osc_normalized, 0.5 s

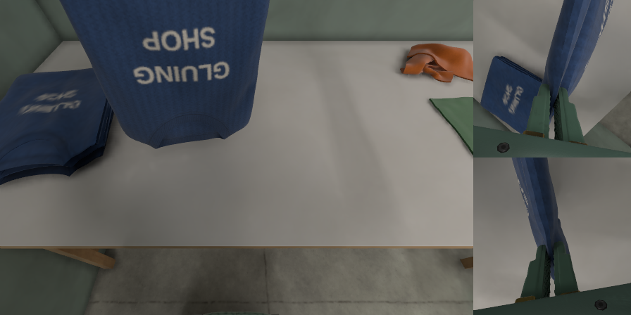R 558 -23 1196, 9 25 -96, 93 33 17, 7. L 494 161 1201, 35 6 -93, -88 -33 -35, 7. Base. Head 0 54. Camera 200 0 1227, 58 0 -81, 0 -100 0

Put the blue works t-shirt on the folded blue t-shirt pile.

[-0.102, 0.240, 0.036, 0.090, 0.023, -0.286, 0.92, 0.089, 0.242, 0.033, 0.299, 0.037, -0.218, 0.90, 0.000, 0.000, 0.000, 0.000, 0.000]
